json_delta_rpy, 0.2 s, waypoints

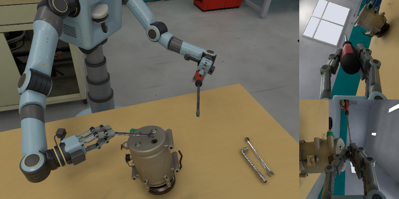R 504 -538 237, 48 88 1, -12 5 99, 4. L 639 -83 212, 12 -98 15, -22 -17 -96, 30. Camera 851 -938 824, -35 67 -65, 88 47 1

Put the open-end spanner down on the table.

{"right": {"position": {"x": -0.1, "y": 0.5, "z": 1.5}, "rotation": {"roll": -0.1, "pitch": 0.0, "yaw": 0.0}, "grip": 0.00}, "left": {"position": {"x": -1.0, "y": 0.0, "z": 1.4}, "rotation": {"roll": 0.1, "pitch": 0.0, "yaw": 0.0}, "grip": 0.01}}
